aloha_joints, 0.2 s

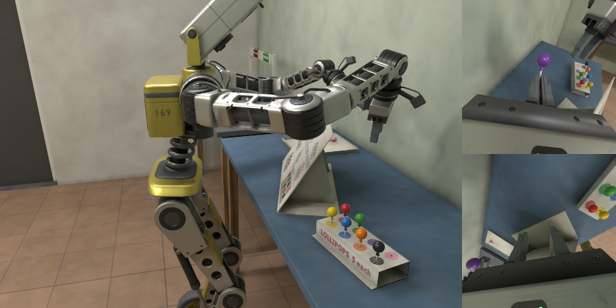R joints 92 43 -75 77 -79 93 -112, 533 -207 270, 6 32 -95, -51 -80 -30, 42. L joints 68 28 -54 94 -106 52 -8, 568 -14 298, 47 -75 -46, -87 -50 -7, 2. Torso joints 415. Base. Camera 98 -1196 610, 3 93 -36, 100 -4 -2
[1.189, 0.494, -0.945, 1.642, -1.851, 0.916, -0.134, 0.02, 1.613, 0.751, -1.302, 1.351, -1.379, 1.627, -1.950, 0.38, 0.415, 0.000, 0.000, 0.000]

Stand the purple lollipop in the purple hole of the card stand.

[1.199, 0.429, -0.979, 1.658, -1.938, 0.909, -0.046, 0.00, 1.660, 0.581, -1.271, 1.112, -1.298, 1.672, -1.838, 0.38, 0.415, 0.000, 0.000, 0.000]
